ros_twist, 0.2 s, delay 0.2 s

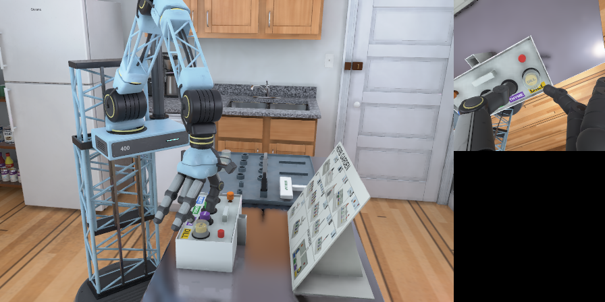R 758 -82 1065, 1 -3 -100, 31 -95 4, 56, tips 0 -40 176, 30 125 157, 0 39 178, -30 124 158. Camera 1557 -573 1538, -77 55 -31, 58 81 1

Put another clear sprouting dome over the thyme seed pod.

twist: {linear: {x: -0.177, y: 0.146, z: 0.010}, angular: {x: 0.00, y: -0.01, z: -0.02}}
gripper: {position: 0.058}
thumb: {thumb_x: 0.000, thumb_y: 0.000, thumb_z: 0.000}
index: {index_x: 0.000, index_y: 0.000, index_z: 0.000}
middle: {middle_x: 0.000, middle_y: 0.000, middle_z: 0.000}
ring: {ring_x: 0.000, ring_y: 0.000, ring_z: 0.000}
